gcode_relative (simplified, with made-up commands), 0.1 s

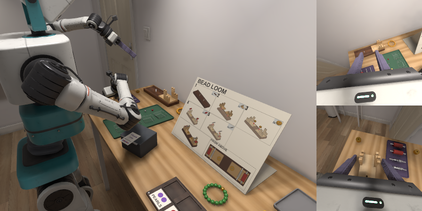R 352 276 50, -6 68 -73, 100 8 0, 97. L 516 262 314, 69 -14 -71, -20 -98 0, 46. Camera 44 -791 586, 46 75 -47, 85 -53 -2

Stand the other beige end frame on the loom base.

T1 G91 G1 X0.0 Y0.0 Z0.0 A0.0 B0.0 C0.0 S57.5
